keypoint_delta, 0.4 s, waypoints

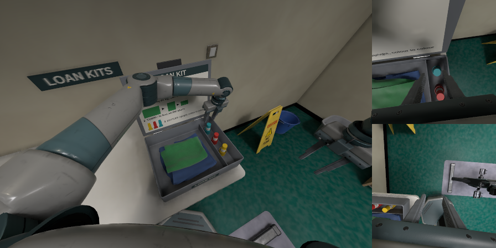R 469 450 194, 0 100 0, 34 0 -94, 50. L 143 563 533, -8 98 19, 91 0 42, 50. Base. Head 7 49. Camera 717, 0 75 66, 100 0 0

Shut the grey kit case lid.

R500500500 L439440381482499511494498488 B500500500 E500500
